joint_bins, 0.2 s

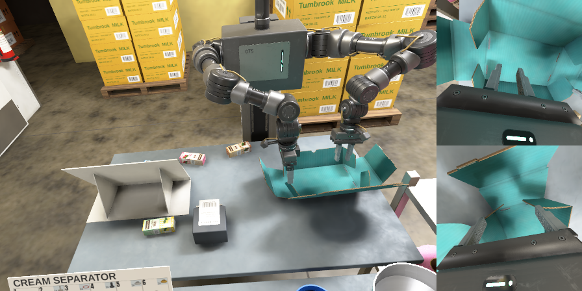R joints 95 -7 -110 81 -67 7 88, 507 49 885, 4 5 -100, -100 -2 -4, 105. L joints 105 44 -121 124 -59 -13 -11, 470 273 902, 20 -8 -98, 5 -99 9, 32. Torso joints 731. Base. Camera 1298 -145 1685, -77 -7 -63, -1 100 -9

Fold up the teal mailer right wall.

127 127 128 129 129 127 127 190 138 163 130 126 133 147 97 74 129 128 128 128
